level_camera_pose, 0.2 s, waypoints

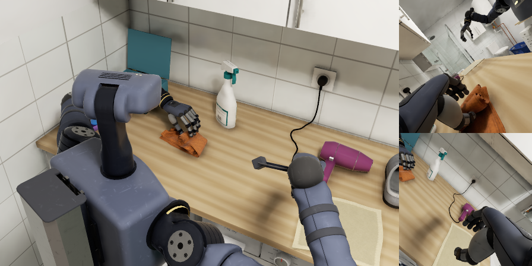R 260 745 780, 8 97 22, 33 -23 92, 50, tips 15 14 124, 21 79 125, 4 79 125, -12 80 121, -28 81 110. L -36 930 1233, 41 83 -38, -61 56 56, 40, tips 15 -20 125, 21 -74 126, 4 -75 126, -12 -74 122, -27 -77 110. Base. Camera 980, 1 60 80, 100 -1 0
R565686445508597522533477592050t500500500i500500500m500500500r500500500l500500500 L491733558541583462439556556040t500500500i500500500m500500500r500500500l500500500 B500500500

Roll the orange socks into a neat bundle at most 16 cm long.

L491727558531590470433543561050t500505500i500495500m500495500r500494500l500496500
